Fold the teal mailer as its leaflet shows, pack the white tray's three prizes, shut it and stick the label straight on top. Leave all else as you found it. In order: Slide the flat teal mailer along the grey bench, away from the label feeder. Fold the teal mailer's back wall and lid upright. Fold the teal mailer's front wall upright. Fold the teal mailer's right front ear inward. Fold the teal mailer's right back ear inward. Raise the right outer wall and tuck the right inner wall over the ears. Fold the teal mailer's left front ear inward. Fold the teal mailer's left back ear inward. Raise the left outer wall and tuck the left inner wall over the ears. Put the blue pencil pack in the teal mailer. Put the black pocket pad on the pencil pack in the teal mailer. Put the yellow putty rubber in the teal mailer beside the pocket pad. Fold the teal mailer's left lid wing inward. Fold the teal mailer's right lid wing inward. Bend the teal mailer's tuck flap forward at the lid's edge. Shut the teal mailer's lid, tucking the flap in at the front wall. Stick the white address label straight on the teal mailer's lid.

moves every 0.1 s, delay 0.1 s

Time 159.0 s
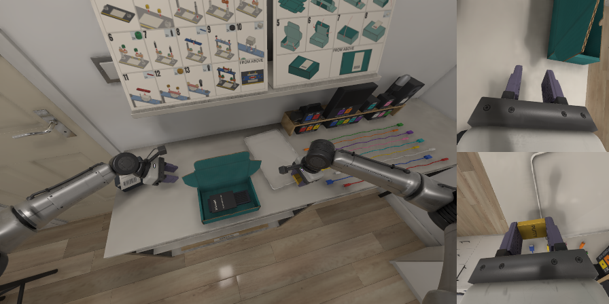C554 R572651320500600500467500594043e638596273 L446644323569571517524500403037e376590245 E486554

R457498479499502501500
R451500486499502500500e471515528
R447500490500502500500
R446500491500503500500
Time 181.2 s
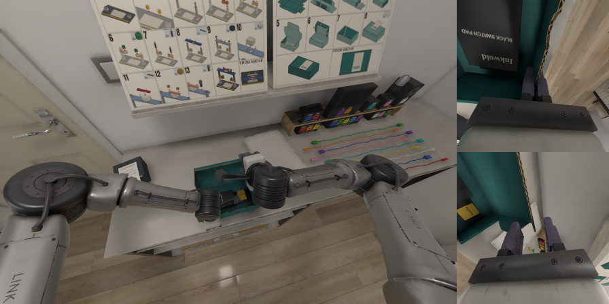C554 R512614320480565573482424563040e601602300 L484667286500600500526500403003e416577276 E486554

R487487503480500495500
R486490503480500495500e479481512
R485494504480500495500e479477511
R485496506481500495500e481475510
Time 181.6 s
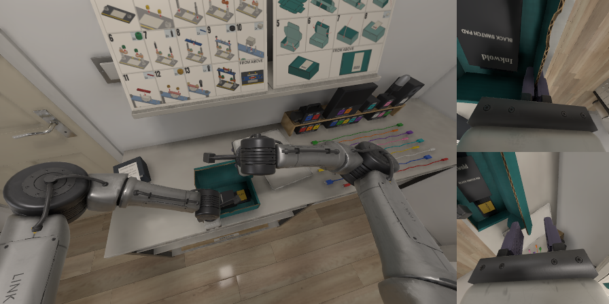C554 R507609322486584552478446581040e592595306 L484667286500600500526500403003e416577276 E486554

R484501507481500495500e481478509
R484502508481500495500e478483508
R484503509480500495500e477483507
R484503508482500496500e479486505
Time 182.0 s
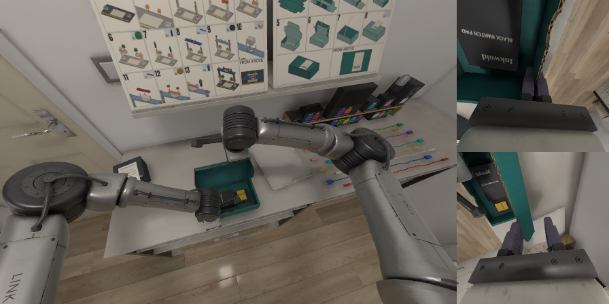C554 R500609325493596527475472593040e584586309 L484667286500600500526500403003e416577276 E486554

R490501505489500497500
R496501501496500499500
hold
hold
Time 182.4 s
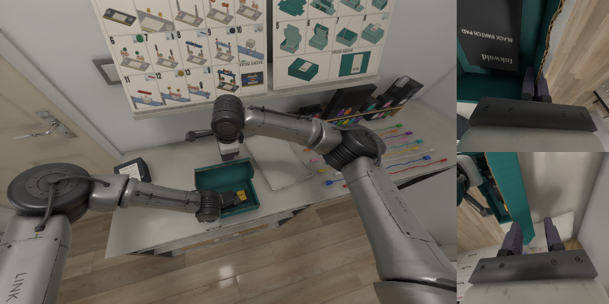C554 R497611326496599513474486596040e578583311 L484668286500600500526500403003e416578276 E486554

R501506499500500500500
R501512498
R501514497
R501511498500500500513
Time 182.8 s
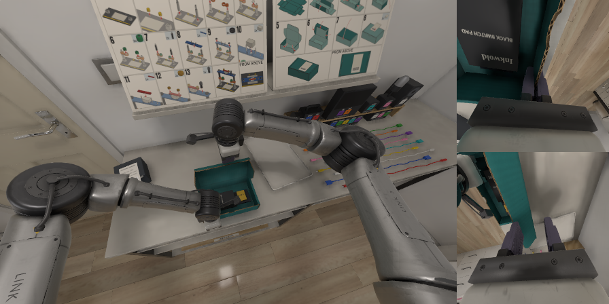C554 R497614326496599513474486596040e578585311 L484668286500600500526500403003e416578276 E486554

R502511494497500499500
R503512489495500498500
R504514486493500498500
R504515486493500498522
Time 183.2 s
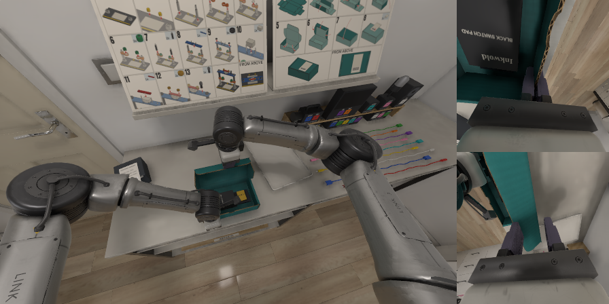C554 R498618323498600509474491596044e579588310 L484668286500600500526500403003e416578276 E486554

R503517487491500498500
R503520489488500497508
R503523490487500497500
R502523491488500497500
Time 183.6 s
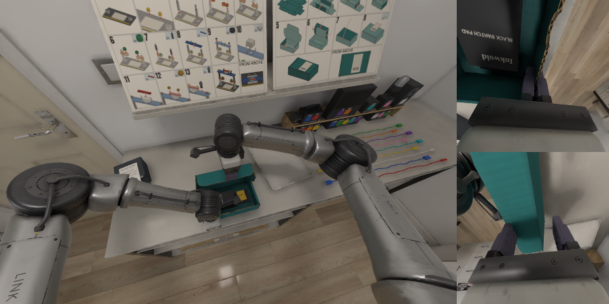C554 R499625317501600494474506596066e579592309 L484668286500600500526500403003e416578276 E486554

R502524492489500497500
R502522493490500497486
R502515494493500498500e500504499
R502506494497500499470e501495501
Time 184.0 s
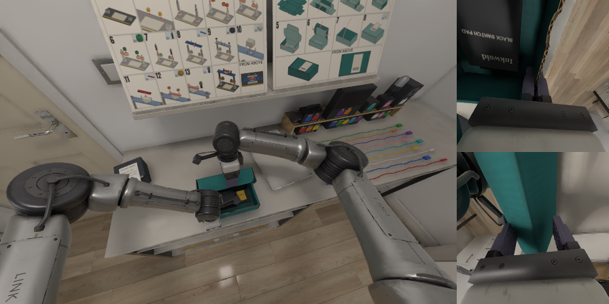C554 R500634314506597478475523594066e577598308 L484668286500600500526500403003e416578276 E486554

R501502498
R500503502502500501500
R499503503
hold
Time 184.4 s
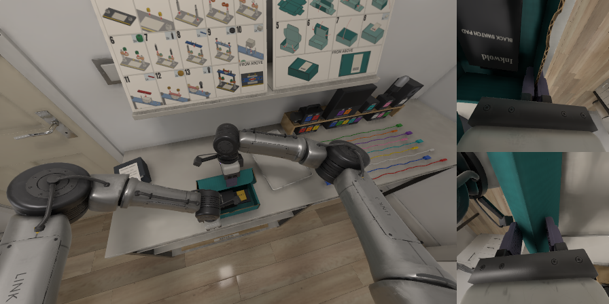C554 R500635313506597477475523594040e578597309 L484668286500600500526500403003e416578276 E486554

hold
R500502498503499500500 L500500500500500500519
R501502497504499501500 L500496499
R501502496505500501500 L499478498
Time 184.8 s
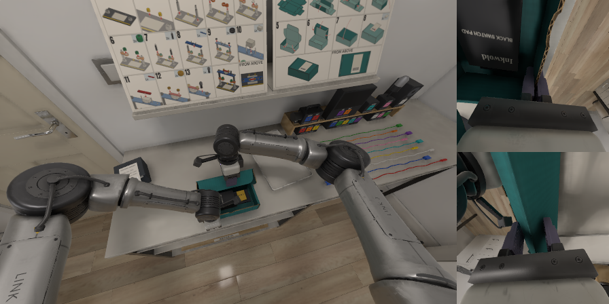C554 R500636313506598480474521594038e578597309 L484668286500600500526500403003e416578276 E486554

R501502496505500502500 L495460497501500500500
R500503496505500502500 L479463494505500501500
R501503496506500502500 L463479490510500503500
R502506492511500502500 L452492487513500504500e463484479
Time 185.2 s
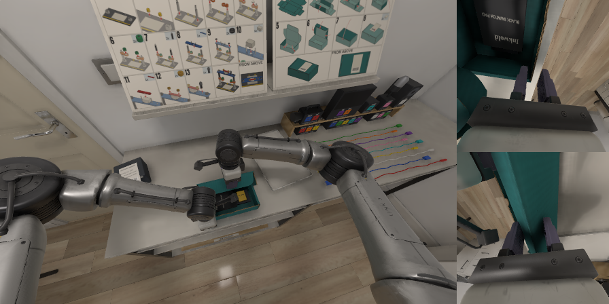C554 R501636311503599487474514596037e580597308 L479656284499600504526505403022e411569274 E486554

R503510487516500504500 L450497488514499504500e463488477
R503513486519499505500 L454500496515499505500e466498478
R503514486520499505500 L459501505516498506500e465513477
R503515487520500505500 L465502515517497506500e472520480
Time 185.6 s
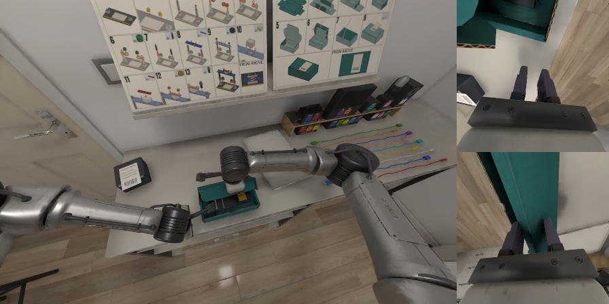C554 R502640307497600509474490596038e584599307 L460654281493597525526526407022e396565265 E486554

R503516488520500505500 L469503522518495507500e477525483
R503517490520499505500 L472502526518495507500e485519488
R503518491519499505500e503508497 L473503527518495507500e486522488
R502518492519500505500e501517494 L472502527518496508500e487522486
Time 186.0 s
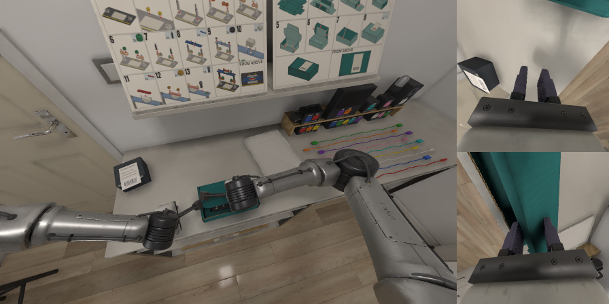C554 R503646302490592537476462589038e587603305 L447655290482586547528550418022e386573258 E486554

R502518493518500505500 L472503527518495508500e488523488
R501516491507500502500 L472502526518495507500e489523487
R502514492494500498507 L473502526518495507500e492522489
R502511492485500496500 L472502526518495507500
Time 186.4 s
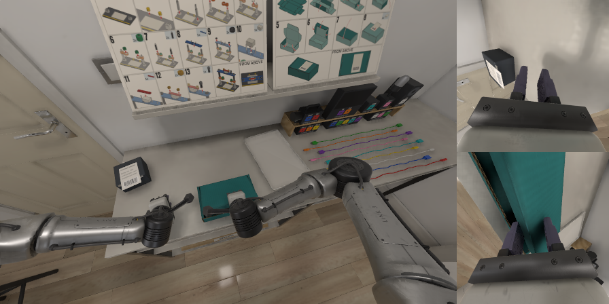C554 R504652299486584552478446581038e588609303 L435656300470569565526572436022e381582253 E486554

R502509492481500495517 L472501526518496508500
R502507492480500495500 L473501523518496508500
R502507493479500495510 L472501520518496507500e496521490
R501507494479500495500 L471501514518497507500e493521486
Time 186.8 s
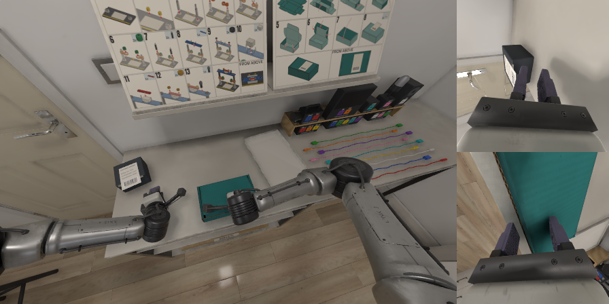C554 R505655296492595529475470592059e588609303 L424656311459547578521588458022e380588250 E486554

R501507495480500495500 L470500505517498508500e492517485
R501509496484500496500 L471499497517499509500e489517480
R500510498488500497500 L469498490518500509500e487518475
R500508499 L469498487518500510500e486519471
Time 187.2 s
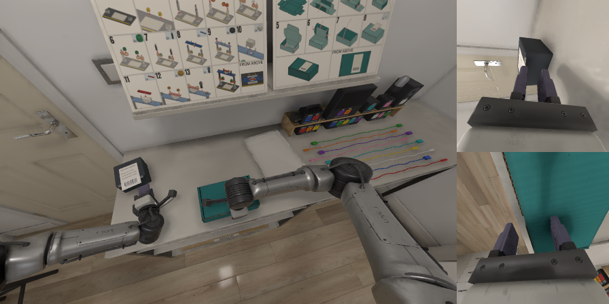C554 R505659294499600504474496596060e587609303 L412656312452522585511598481022e376596243 E486554

L471498487516500509500e489517474
R500503499499500500500 L481499492510500506500
hold
hold
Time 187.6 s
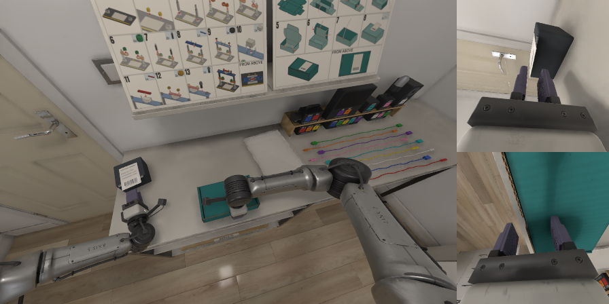C554 R505659294499600501474499597060e587610303 L402655308452500587500600500022e372603233 E486554

hold
R504488504 L496500507
R509476510500500500460 L492500514
R518475523500500500460 L490499518
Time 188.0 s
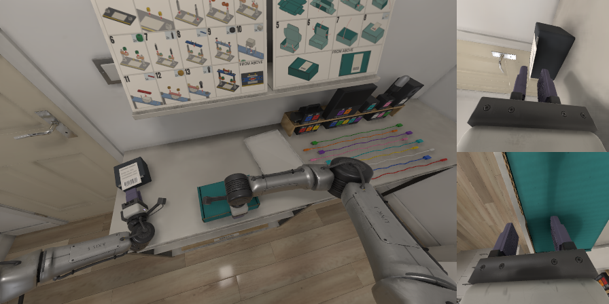C554 R506656295500600500474500597060e587609303 L401655310451500587500600499022e372602234 E486554

R526485532500500500460 L491500518
R530491537 L492500516
R530493537500500500460 L493500514
R530493538500500500460 L495500510
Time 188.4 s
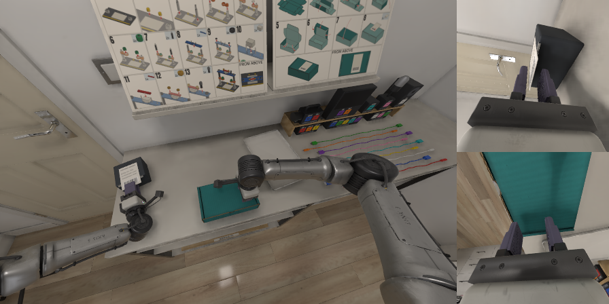C554 R516650308499600500474500597039e597603302 L397655317451501587500600499022e373602235 E486554

R528493535500500500466
R518495522 L500500500
R507499508
hold
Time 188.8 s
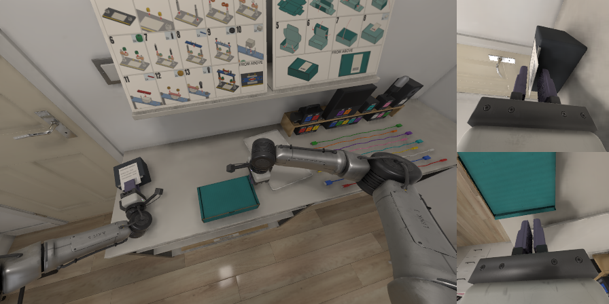C554 R526648320499600500474500596003e605599299 L396655318451501587500600499022e373602236 E486554

hold
L500500500501499500478
hold
L500500500500500500500
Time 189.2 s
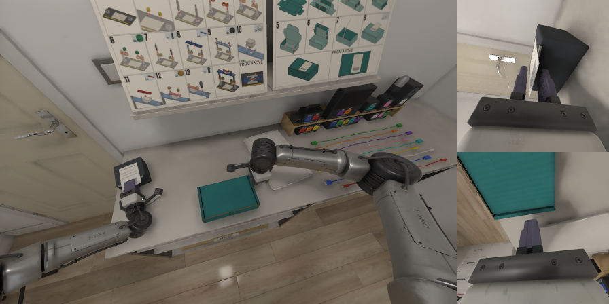C554 R526648320499600500474500597000e605598299 L396655318451500587500600500022e373602236 E486554

hold
hold
hold
hold
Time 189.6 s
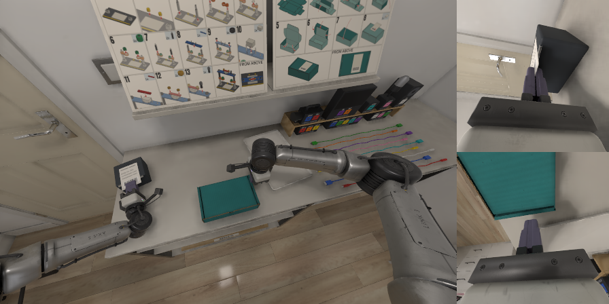C554 R526648319499600500474500597000e605599299 L396655318451500587500600500000e373602236 E486554

hold
L502489497e497491500
L505477494
L515472489500501500500
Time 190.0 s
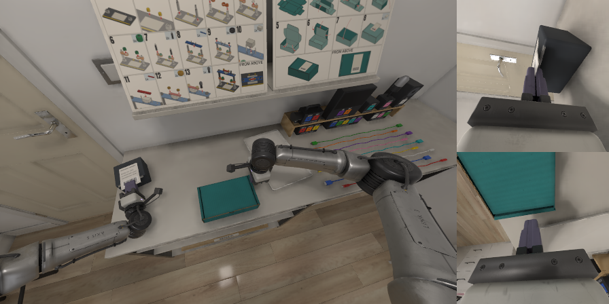C554 R526648320499600500474500597000e605599299 L396652318451500587500600500000e373601236 E486554

L526476486499502500500
L540485487499503499500e505498509
L549494489499503499500e513506518
L554500489498504499500e518512522
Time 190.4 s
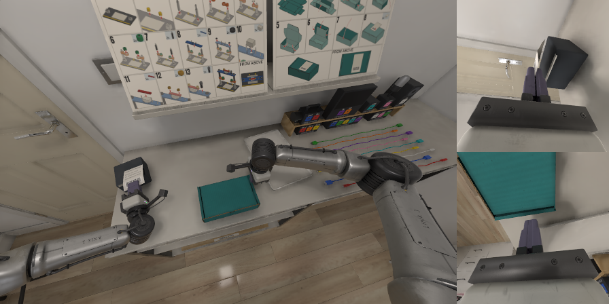C554 R526648319499600500474500597000e605599299 L409644313454502589501600499000e372597236 E486554

L554502488498504500500e520514522
L553502488498504500500
L553501489499504499500e522524516
L554501489498505499500e525527515
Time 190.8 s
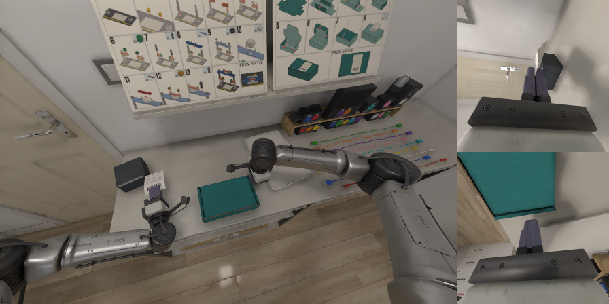C554 R526648319499600500474500597000e605599299 L431645308459505591501600495000e380603245 E486554

L554501489498505499500e527529513
L554501489498504499500e529536508
L554501489498504499500e531544500
L554501488499504500500e533547495
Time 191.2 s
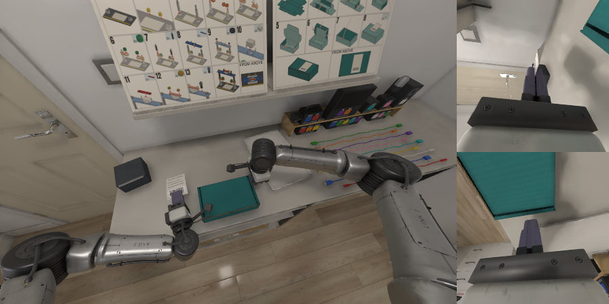C554 R526648320499600500474500597000e605598299 L453645304464508593503600492000e390615250 E486554

L553501488499505500500e536547492
R500500500 L553502488498505499500e540547489
L553501489498505499500e543546486
L552501490499504499500e546543482
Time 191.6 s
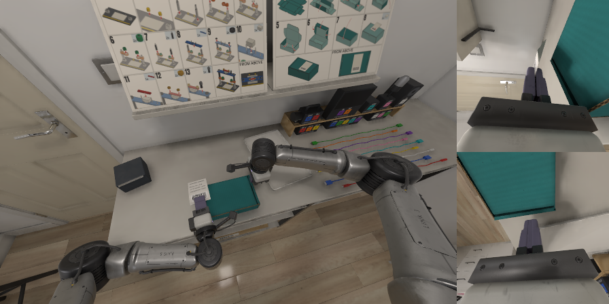C554 R526648319499600500474500597000e605599299 L475645299470511595503599489000e405634247 E486554

L549502493499503500500e547539479
L544503498499502500500e545530484
L540505503
L537505508
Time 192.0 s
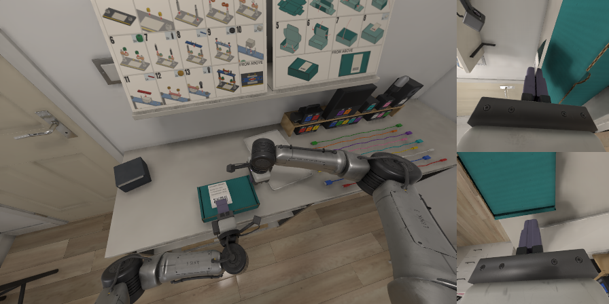C554 R526648319500600500474500597000e605598299 L494646297474513596503599488000e424650240 E486554

L533505509
L520503506
L507502502
L499501500500501500500
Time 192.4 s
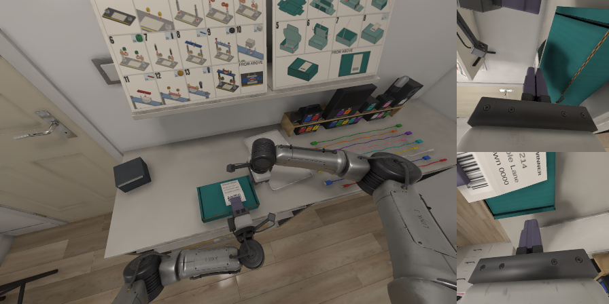C554 R526648319500600500474500597000e605598299 L505648300474512596503599488000e437653242 E486554

L499500500
R498500500 L500500500
R486501500 L500504502
R471503501 L498509502
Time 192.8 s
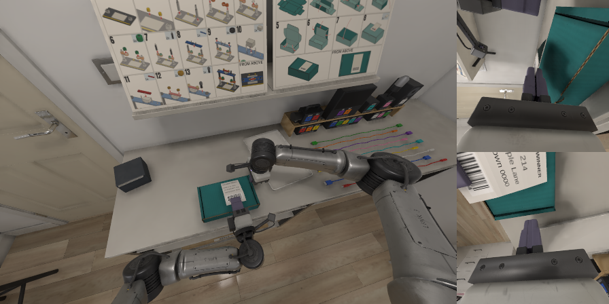C554 R525648319499600500474500597000e605599300 L505648300475512596503599488000e437652242 E486554

R462504501e465503514 L497512501
R462504501 L498512498
R467506500 L501512497
R471510498 L502512497
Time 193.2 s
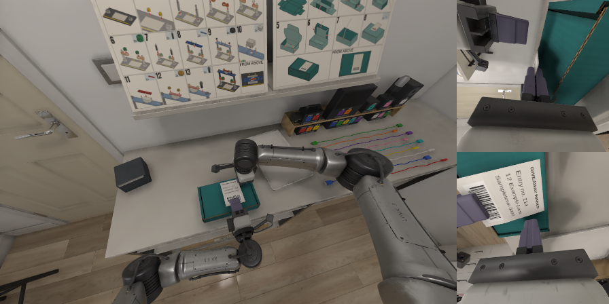C554 R510650320500600500474500597000e593600304 L505653300475512596503599488000e437653240 E486554

R475515496 L501508498
R479518496
R488516498501500500500
R496511499
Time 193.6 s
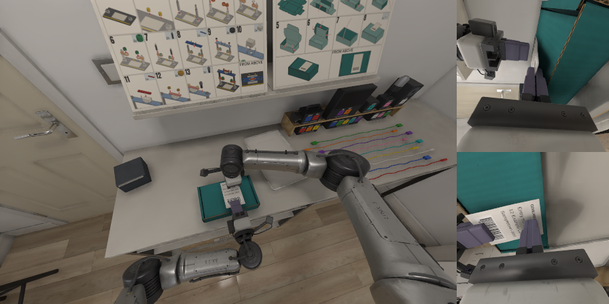C554 R501656318500600500474500596000e582604306 L505656299475512596503599488000e437654239 E486554

R501508500
R501507500
R500505500
hold
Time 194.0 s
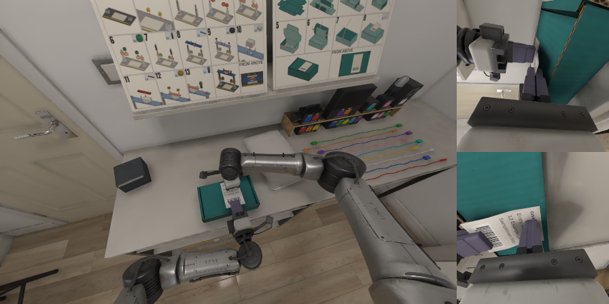C554 R500659318500600500474499597000e581606305 L505655299475512596503599488000e437654239 E486554

hold
L500500500500500500510
L500500500500500500508
hold
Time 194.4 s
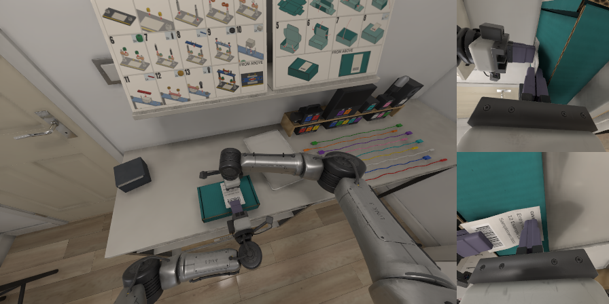C554 R500659318500600500474499597000e581606305 L505656299475512596503599488000e437654239 E486554

hold
L501500495
L503498488e501501499
L505496479e503506491
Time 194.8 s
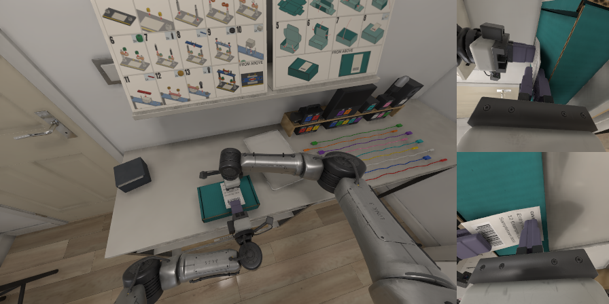C554 R500659318500600500474500597000e581606305 L505655298475512596503599488007e437654239 E486554

L505495472e506515476
R500501498 L495496469500500500533e497517469
R501496497 L476496472501500500500e479513466
R503493488 L459495478503500501500e463508466
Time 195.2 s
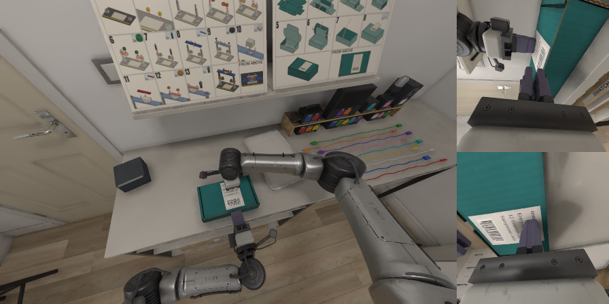C554 R501658318500600500474500597000e581606305 L505653287475513596503599488007e438659231 E486554

R506495473 L451495480503500501500e454501470
R508503470 L450495480503500501500e451494477
R505510482 L450495479e450489479
R501510495 L461496484502499501500e461489482
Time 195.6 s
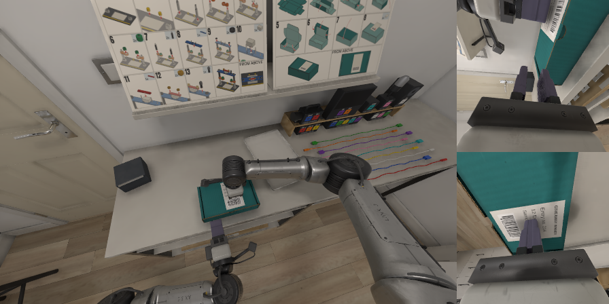C554 R503658309500600501474499596000e584606305 L486651279475509596502600491026e420660219 E486554

L479498493e481493491
R500504500
hold
R501500499
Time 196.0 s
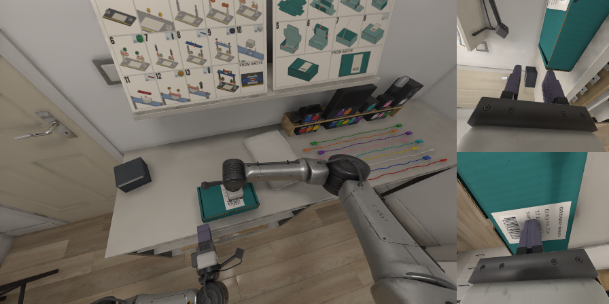C554 R503659308500600501474499597000e585607304 L478651276475507596501600493040e410657214 E486554

R501494498
R503492489
R507494475
R508503472
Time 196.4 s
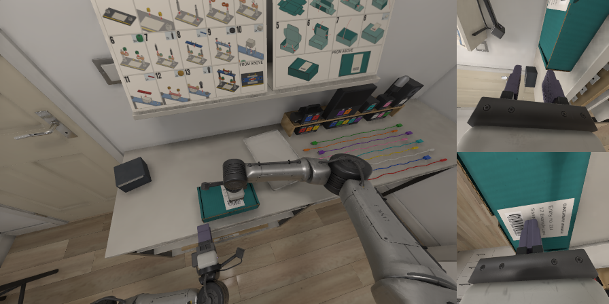C554 R504657305500600501474499597000e585607304 L478651276474507596501600493040e410657214 E486554

R505511482
R501512495
hold
R499504501
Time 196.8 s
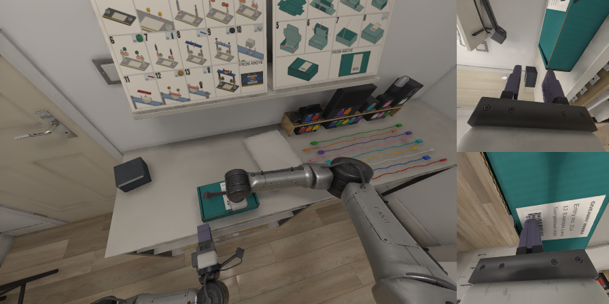C554 R506660299500600501474499597000e587609303 L478651276474507596501600493040e410657214 E486554

hold
hold
R507487502
R517472504499500500540
R533468508
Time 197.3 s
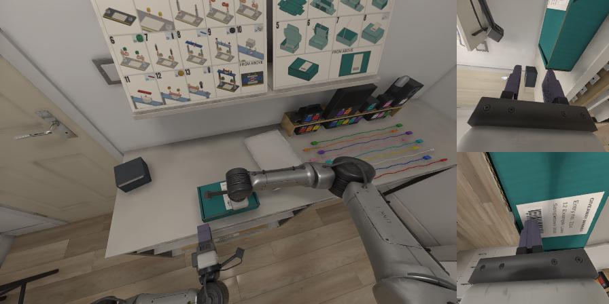C554 R507656300500600501474499597000e588608303 L478651275474507596501600493040e411657214 E486554

R545476510e544477490
R551481510
R552482509
R552482509
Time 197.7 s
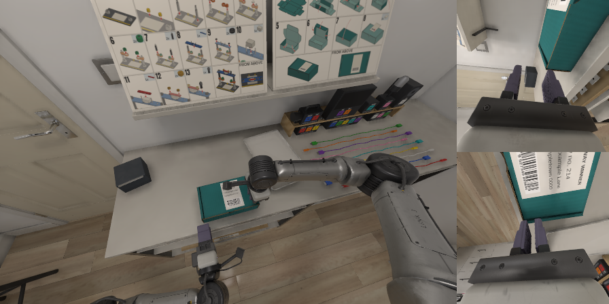C554 R525646303500600500474500596016e605600299 L478651276474507596501600493040e410657214 E486554

R552482510
R552482510
R548483510
R531490506
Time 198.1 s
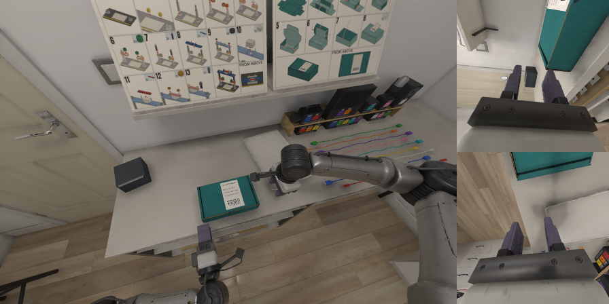C554 R547639308499600500474500596040e624592288 L478651276474507596501600493040e410657214 E486554

hold
R500500500
hold
hold
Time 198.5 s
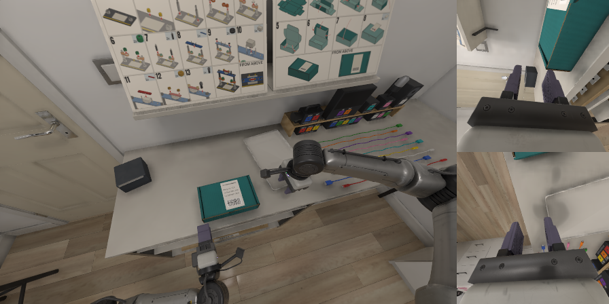C554 R552637309500600500474500596040e630589283 L478651276474507596501600493040e411657214 E486554

hold
hold
hold
hold
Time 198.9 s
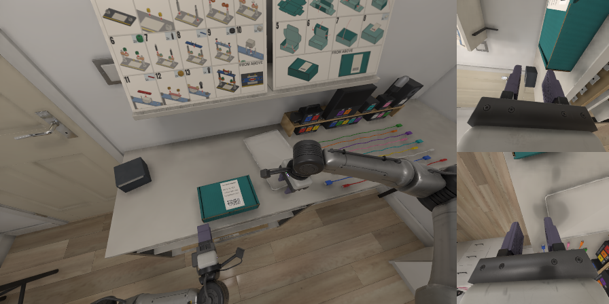C554 R552637309500600500474500596040e630589283 L478651276474507596501600493040e410657214 E486554

hold
hold
hold
hold
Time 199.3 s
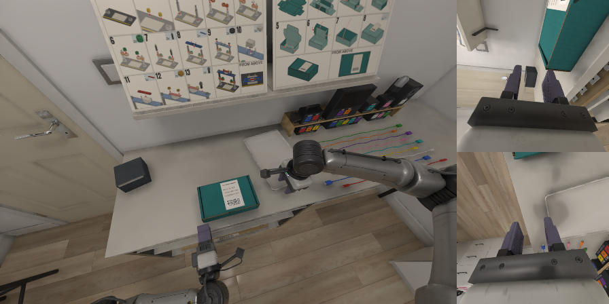C554 R552637309500600500474500596040e630589283 L478651276474507596501600493040e410657214 E486554

hold
hold
hold
hold
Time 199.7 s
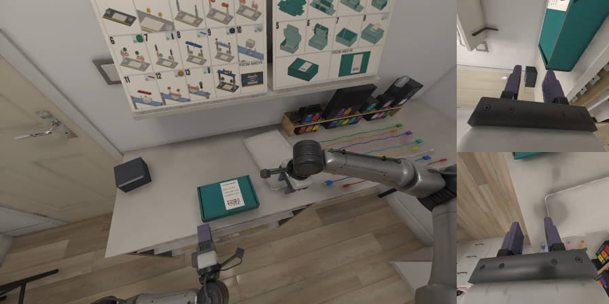C554 R552637309500600500474500596040e630589283 L478651276474507596501600493040e410657214 E486554

done
